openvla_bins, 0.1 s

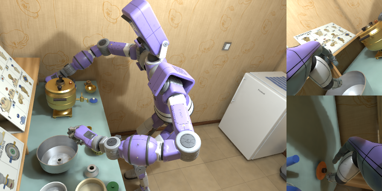R -683 -68 1433, -58 33 75, -68 32 -66, 16, tips 15 25 124, 15 68 125, 6 44 74, -10 40 66. L -308 194 897, -69 39 61, 58 80 14, 34, tips 15 -23 124, 24 -71 125, 6 -71 125, -10 -40 66. Base. Camera 909, 16 -81 -56

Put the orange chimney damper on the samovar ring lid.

128 128 128 128 128 128 43 128 128 128 128 128 128 128 128 128 128 128 128 128 128 128 128 128 128 89 128 128 128 128 128 128 128 128 128 128 128 128 128 128 128
